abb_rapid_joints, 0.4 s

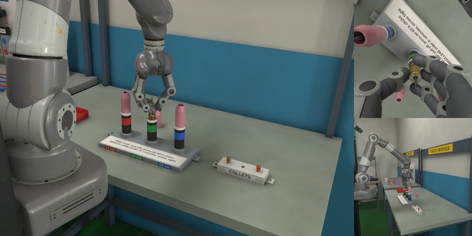R joints -26 13 -14 118 -11 59 -149, 493 109 151, 0 1 -100, -81 59 1, 16, tips 0 -17 175, 30 7 176, 0 23 180, -30 5 175. Torso joints 716. Camera -243 -601 570, 70 58 -41, 65 -76 3
MoveAbsJ [-26.2,12.6,-13.6,117.8,-11.3,58.5,-149.2], vmax, fine, tool0;
g_MoveTo 15.9;
Set_thumb [0.0,-16.5,175.4];
Set_index [30.3,7.2,175.6];
Set_middle [0.0,22.6,179.9];
Set_ring [-30.3,5.2,175.5];
Set_torso [716.0];

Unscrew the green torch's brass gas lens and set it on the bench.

MoveAbsJ [-25.4,12.8,-12.3,117.7,-12.2,58.5,-156.2], vmax, fine, tool0;
g_MoveTo 0.5;
Set_thumb [0.0,-9.0,172.3];
Set_index [30.3,7.6,175.7];
Set_middle [0.0,9.0,175.9];
Set_ring [-30.3,5.0,176.0];
